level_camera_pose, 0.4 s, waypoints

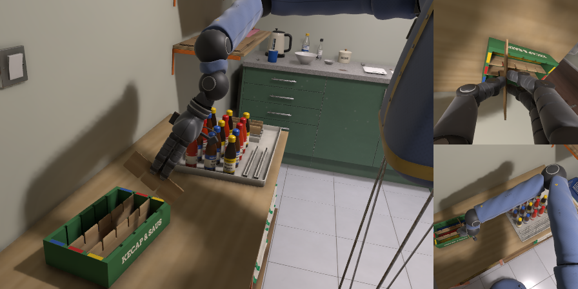R -114 475 920, -47 87 -13, -9 -19 -98, 0, tips 0 -10 176, 15 10 178, -15 11 177. Base. Camera 663, 3 39 92, 100 -7 0
R471619480453587487491481402000t500500500i500500500m500500500 B500500500

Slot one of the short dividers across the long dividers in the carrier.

R448625456494599489470487406000t500526485i500480490m500480490
